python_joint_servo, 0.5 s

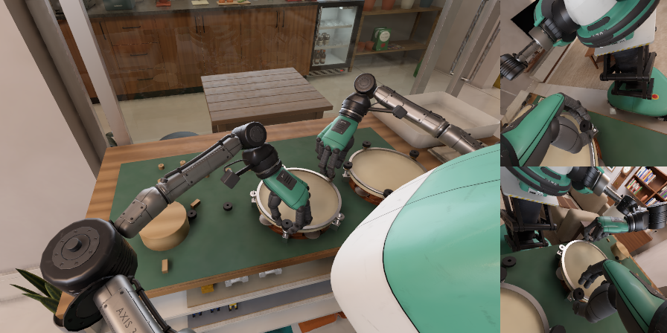R joints 111 31 -78 62 124 -100 -82, 607 -123 99, -2 0 -100, -51 86 1, 32, tips 15 23 125, 23 70 126, 6 70 125, -10 40 66, -21 39 59. L joints 113 41 -84 100 129 -86 -70, 469 56 82, 0 0 -100, 66 75 0, 16, tips 17 -31 124, 24 -62 125, 6 -63 125, -10 -42 56, -22 -42 51. Torso joints 112. Base. Camera 112 214 569, 75 -16 -64, -22 -98 -1
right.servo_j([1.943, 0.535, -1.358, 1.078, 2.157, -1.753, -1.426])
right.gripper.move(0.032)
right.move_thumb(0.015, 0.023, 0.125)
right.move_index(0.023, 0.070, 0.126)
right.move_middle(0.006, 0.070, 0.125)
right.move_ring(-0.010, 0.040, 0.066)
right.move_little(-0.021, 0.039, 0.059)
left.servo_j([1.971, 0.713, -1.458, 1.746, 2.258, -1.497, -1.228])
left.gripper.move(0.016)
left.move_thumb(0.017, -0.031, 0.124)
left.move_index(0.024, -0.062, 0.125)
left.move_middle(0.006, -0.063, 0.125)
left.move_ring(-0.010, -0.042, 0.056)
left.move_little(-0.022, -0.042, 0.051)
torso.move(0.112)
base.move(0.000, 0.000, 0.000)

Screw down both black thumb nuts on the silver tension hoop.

right.servo_j([1.914, 0.559, -1.362, 1.132, 2.131, -1.705, -1.405])
right.gripper.move(0.005)
right.move_thumb(0.015, 0.033, 0.125)
right.move_index(0.023, 0.059, 0.126)
right.move_middle(0.006, 0.065, 0.125)
right.move_ring(-0.010, 0.040, 0.065)
left.servo_j([2.010, 0.711, -1.466, 1.738, 2.287, -1.501, -1.207])
left.gripper.move(0.021)
left.move_thumb(0.017, -0.028, 0.124)
left.move_index(0.024, -0.065, 0.125)
left.move_middle(0.006, -0.066, 0.125)
left.move_ring(-0.010, -0.041, 0.057)
left.move_little(-0.021, -0.041, 0.051)
